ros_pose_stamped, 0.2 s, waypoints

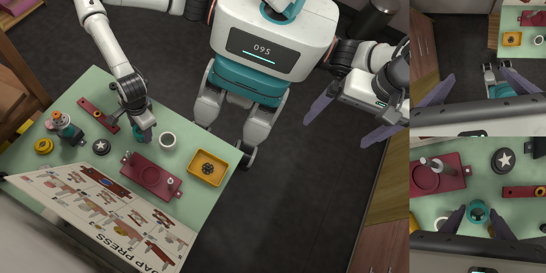R 405 -270 884, 0 0 -100, -46 -89 0, 68. L 350 225 1220, 0 0 -100, 0 -100 0, 128. Camera 745 -13 1758, -43 -5 -90, -36 92 12
right_pose: {position: {x: 0.4049, y: -0.2702, z: 0.8836}, orientation: {x: 0.971, y: -0.238, z: -0.001, w: 0.001}}
right_gripper: {position: 0.0680}
left_pose: {position: {x: 0.3501, y: 0.2249, z: 1.2197}, orientation: {x: 1.000, y: 0.000, z: 0.000, w: 0.000}}
left_gripper: {position: 0.1280}

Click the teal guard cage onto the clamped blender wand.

right_pose: {position: {x: 0.4052, y: -0.2698, z: 0.8715}, orientation: {x: 0.971, y: -0.239, z: 0.000, w: -0.002}}
right_gripper: {position: 0.0390}
left_pose: {position: {x: 0.3498, y: 0.2248, z: 1.2197}, orientation: {x: 1.000, y: 0.000, z: 0.000, w: 0.001}}
